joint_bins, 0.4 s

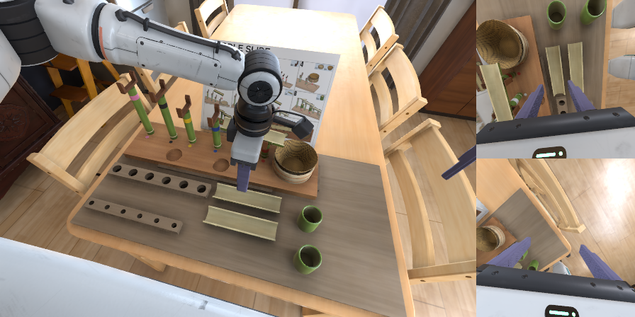R joints 122 71 -110 114 103 -95 88, 389 -343 971, 0 0 -100, -72 -70 0, 128. L joints 101 21 -109 102 96 -76 -12, 426 70 850, 1 5 -100, -100 1 -1, 62. Torso joints 316. Base. Head 14 52. Camera 143 18 1278, 60 15 -79, 24 -97 0

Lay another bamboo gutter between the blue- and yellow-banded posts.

135 127 118 129 129 132 127 255 112 132 115 174 94 151 177 124 131 128 128 128 128 128
